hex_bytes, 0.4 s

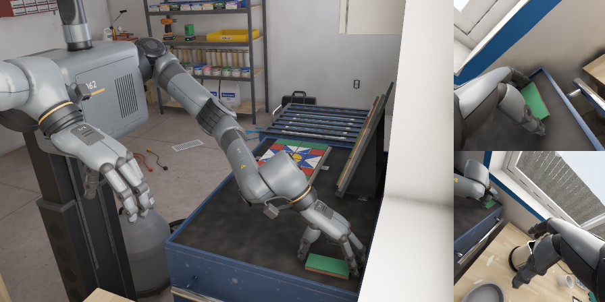R -204 326 545, 0 100 0, 90 1 -45, 96, tips 17 -13 122, 29 106 123, 6 107 125, -18 107 121. L 175 580 656, 1 100 0, -91 1 41, 96, tips 17 11 122, 29 -104 124, 6 -105 124, -13 -40 67. Base. Camera 597, -3 42 91, 100 7 0

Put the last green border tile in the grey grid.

80080080080080080000080080080080080080080080080080080080080080080080080080040D7FF79F8077FA83D8068008697FF800800800800800800
